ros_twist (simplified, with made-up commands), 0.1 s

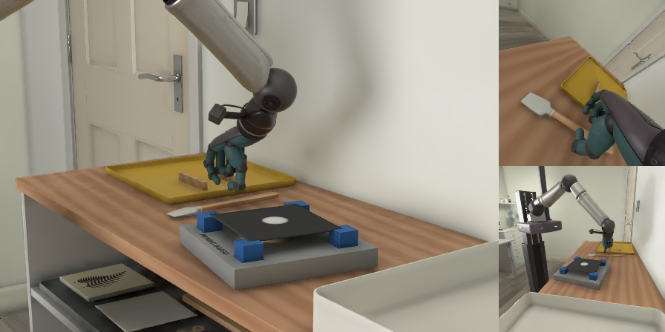R 534 230 35, -4 5 -100, -54 84 7, 17, tips 17 25 106, 17 69 108, 6 44 74, -10 40 66, -21 39 60. Base. Camera 455 -1273 419, 8 97 -22, 100 -8 0

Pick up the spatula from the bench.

twist: {linear: {x: -0.002, y: 0.000, z: -0.079}, angular: {x: 0.00, y: 0.00, z: 0.00}}
gripper: {position: 0.017}
thumb: {thumb_x: 0.000, thumb_y: 0.000, thumb_z: 0.000}
index: {index_x: 0.000, index_y: 0.000, index_z: 0.000}
middle: {middle_x: 0.000, middle_y: 0.000, middle_z: 0.000}
ring: {ring_x: 0.000, ring_y: 0.000, ring_z: 0.000}
little: {little_x: 0.000, little_y: 0.000, little_z: 0.000}
cmd_vel: {linear: {x: 0.000, y: 0.000}, angular: {z: 0.00}}
